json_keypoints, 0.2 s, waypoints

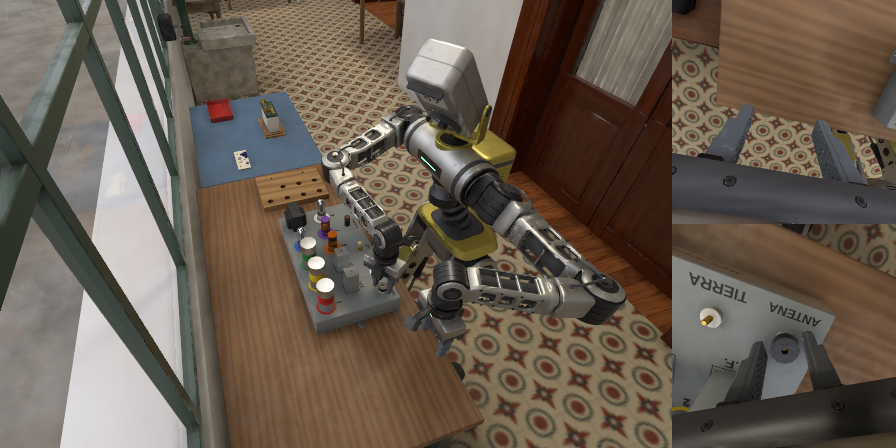R 310 141 86, 0 0 -100, -50 87 0, 37. L 324 403 208, 0 0 -100, -6 -100 0, 60. Base. Camera 697 768 1020, -27 -68 -69, -92 38 -2
{"right": {"points": [309.7, 141.2, 205.6, 323.6, 116.7, 85.6, 295.5, 165.9, 85.6]}, "left": {"points": [323.0, 402.9, 327.5, 321.2, 363.0, 207.5, 325.9, 442.9, 207.5]}, "base": [0.0, 0.0, 0.000]}

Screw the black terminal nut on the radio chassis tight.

{"right": {"points": [309.9, 141.2, 205.6, 333.6, 126.0, 85.6, 285.8, 156.5, 85.6]}, "left": {"points": [323.3, 402.9, 327.5, 321.5, 363.0, 207.5, 326.2, 443.0, 207.5]}, "base": [-0.1, 0.0, 0.000]}
